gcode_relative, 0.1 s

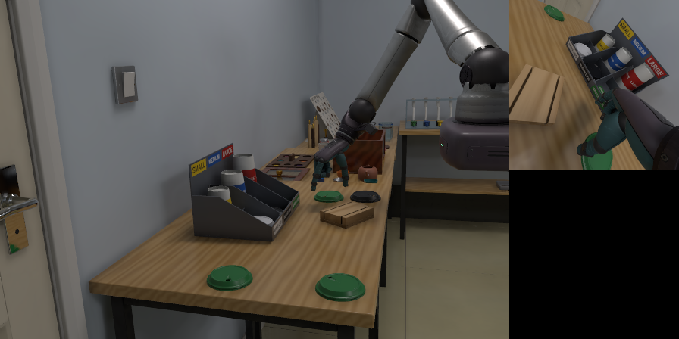R 446 -143 68, 1 0 -100, 82 57 1, 61, tips 15 -5 124, 15 98 125, 6 44 74, -10 41 66, -22 39 59. Base. Camera 229 1168 427, 31 -92 -22, -95 -31 -5

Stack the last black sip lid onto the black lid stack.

G91 G1 X-15.5 Y-17.1 Z-4.4 A0.1 B0.0 C-0.7 S60.9
